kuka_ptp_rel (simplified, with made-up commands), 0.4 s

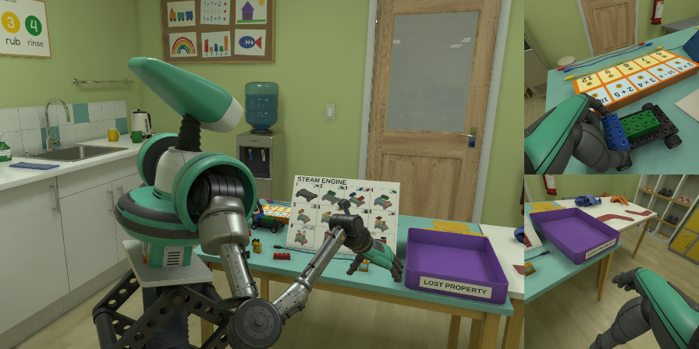R joints -4 45 16 132 41 -75 54, 460 -305 153, 18 38 -91, 90 -43 0, 96, tips 15 -12 123, 21 106 124, 4 106 125, -13 107 122, -28 104 102. L joints 0 53 13 91 58 -46 36, 525 492 51, 28 -39 -88, -82 -57 -1, 37, tips 16 -12 124, 14 -83 125, 6 -45 63, -10 -43 56, -22 -42 51. Torso joints 219. Base. Camera -267 -1037 655, 46 86 -23, 88 -47 1

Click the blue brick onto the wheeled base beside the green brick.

R: PTP_REL {A1 0.20, A2 0.06, A3 -0.18, A4 -0.03, A5 -0.06, A6 -0.08, A7 0.11}
L: PTP_REL {A1 0.37, A2 -0.58, A3 -0.78, A4 -1.19, A5 0.17, A6 1.09, A7 -1.13}
L: GRIP(22.6)
L: SET_thumb({thumb_x -1.4, thumb_y 0.3, thumb_z 0.1})
